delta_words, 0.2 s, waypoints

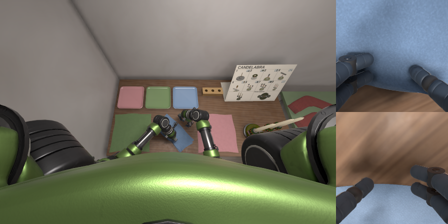R 124 890 267, -4 100 -5, 77 -1 -64, 43, tips 0 -31 146, 12 30 147, -12 30 147. L 13 920 166, -1 100 1, 77 1 -64, 43, tips 0 31 145, 12 -30 147, -12 -30 146. Base. Head 0 69. Camera 938, 0 93 36, 100 0 0

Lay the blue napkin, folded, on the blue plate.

R right 0 open 1t500500500i500500500m500500500 L down 2 tipaway 0 close 9t500496500i500505500m500505500 B500500500
